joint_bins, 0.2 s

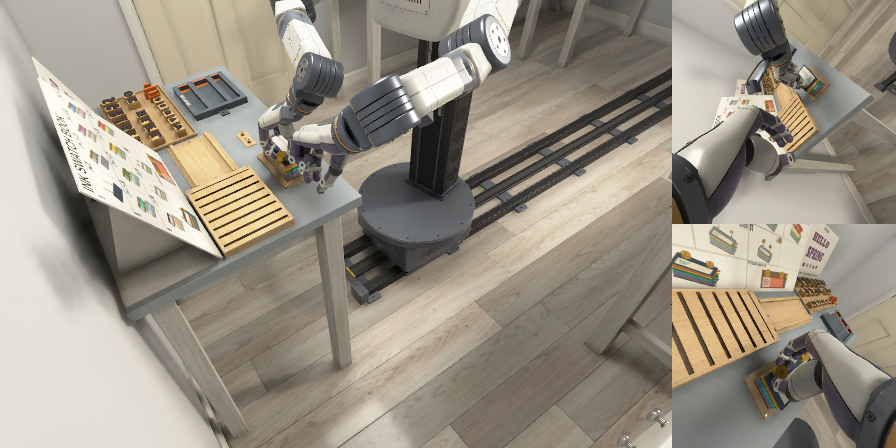R joints 81 -15 -87 46 51 -111 125, 616 53 870, 0 0 -100, 34 -94 0, 18, tips 16 30 124, 24 62 125, 6 64 126, -10 42 58, -21 41 52. L joints 81 24 -34 27 85 -100 -106, 710 276 977, 27 -17 -95, 23 97 -11, 13, tips 15 -33 125, 24 -60 125, 7 -61 126, -10 -40 66, -21 -39 60. Torso joints 627. Base. Camera 1077 716 1467, -46 -51 -72, -69 72 -6

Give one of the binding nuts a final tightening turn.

128 128 128 128 128 128 128 51 129 123 129 129 131 128 128 132 129 129 128 128 128 129 128 128 128 128 128 128 128 128 36 128 128 128 128 128 128 128 128 128 128 128 128 128 128 128 128 128 128 128
